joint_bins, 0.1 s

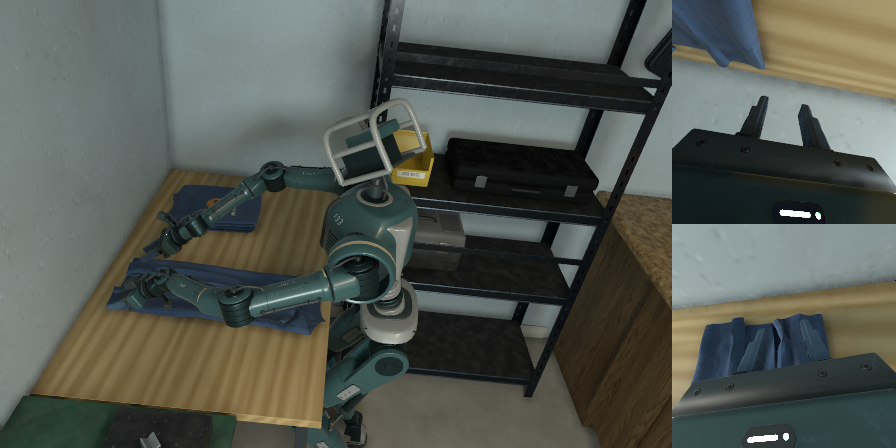R joints 84 14 -114 56 40 -30 -104, 741 -99 882, 80 12 -58, 15 -99 1, 44. L joints 77 21 -98 59 32 -35 -111, 742 139 887, 82 -7 -57, 9 100 0, 42. Torso joints 390. Base. Camera 116 1309 2025, 1 -83 -55, -99 -7 9

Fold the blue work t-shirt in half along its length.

128 127 128 127 129 128 127 102 128 128 128 127 129 129 127 98 128 129 118 129
